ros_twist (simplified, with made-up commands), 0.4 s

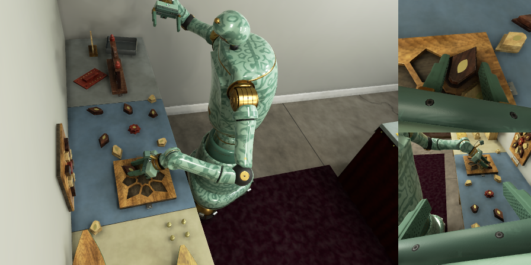R 396 -229 387, 0 92 -40, 97 10 23, 110. L 566 354 38, 80 -20 -57, -24 -97 0, 45. Base. Camera 550 1148 1161, -20 -65 -73, -98 14 14

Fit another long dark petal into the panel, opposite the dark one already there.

right_twist: {linear: {x: 0.000, y: 0.000, z: 0.000}, angular: {x: 0.00, y: 0.00, z: 0.00}}
right_gripper: {position: 0.110}
left_twist: {linear: {x: 0.000, y: 0.000, z: 0.041}, angular: {x: 0.00, y: 0.00, z: 0.00}}
left_gripper: {position: 0.050}
cmd_vel: {linear: {x: 0.000, y: 0.000}, angular: {z: 0.000}}
